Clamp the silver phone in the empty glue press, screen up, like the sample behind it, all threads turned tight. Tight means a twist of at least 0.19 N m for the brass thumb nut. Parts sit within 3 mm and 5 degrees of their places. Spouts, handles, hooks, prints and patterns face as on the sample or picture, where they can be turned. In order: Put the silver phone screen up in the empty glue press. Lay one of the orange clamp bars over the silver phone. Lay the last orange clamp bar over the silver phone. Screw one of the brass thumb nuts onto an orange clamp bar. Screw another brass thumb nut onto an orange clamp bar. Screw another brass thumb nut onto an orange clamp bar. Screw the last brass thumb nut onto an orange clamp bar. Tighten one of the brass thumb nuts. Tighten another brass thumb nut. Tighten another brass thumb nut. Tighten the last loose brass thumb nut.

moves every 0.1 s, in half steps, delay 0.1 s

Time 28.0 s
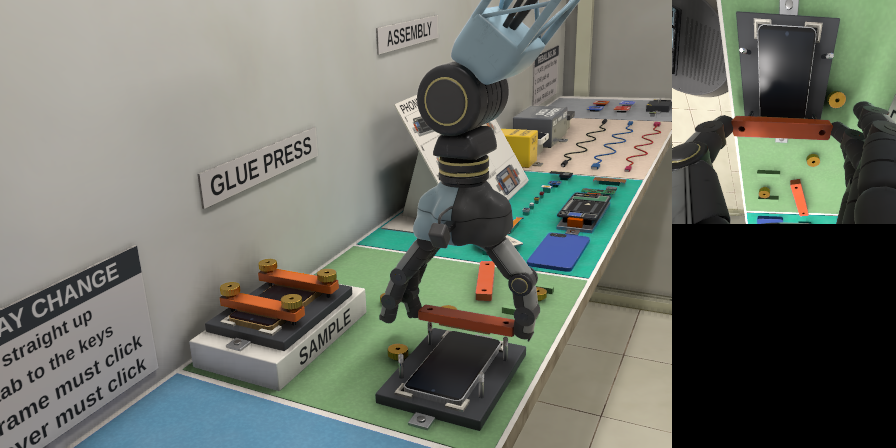C519 R533604450500600500414500551123t500424676i530595676m500570678r470595676e594451401

hold
hold
R500500500
R499502501
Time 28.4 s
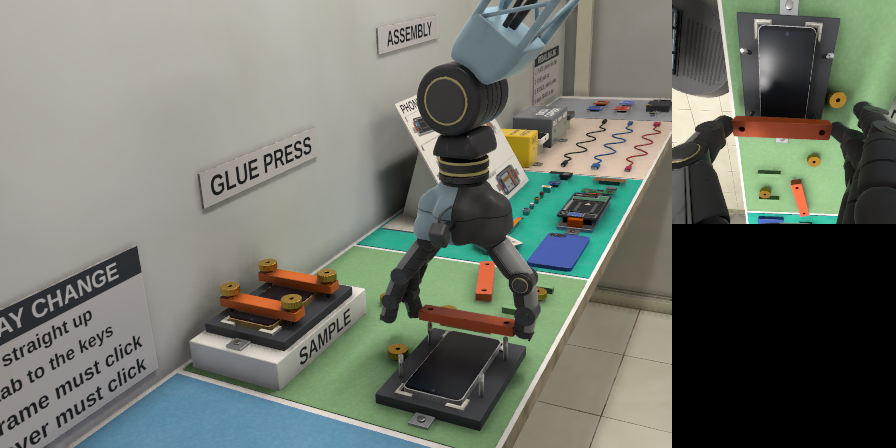C519 R533604450500600500415500552123t500424676i530595676m500570678r470595676e594451401

R499506501501500501500
R499508501
R501510499
R500510500
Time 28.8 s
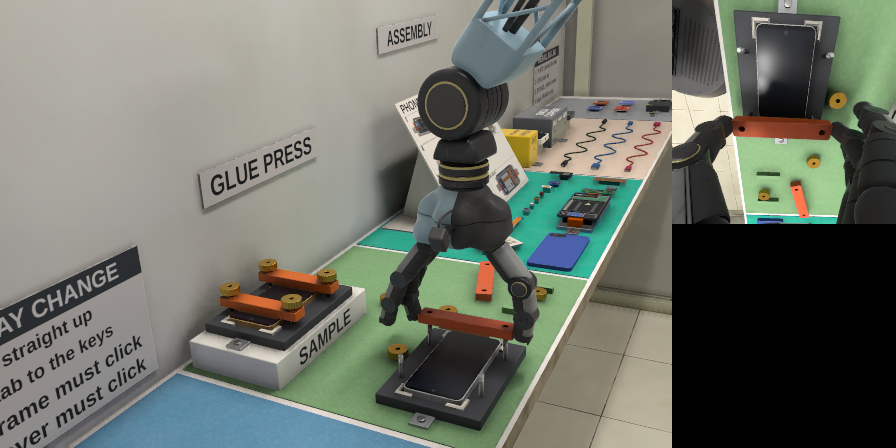C519 R532605450499600500415499552123t500424676i530595676m500570678r470595676e594452401

R501512501
R500512500
R501512499
R500510500
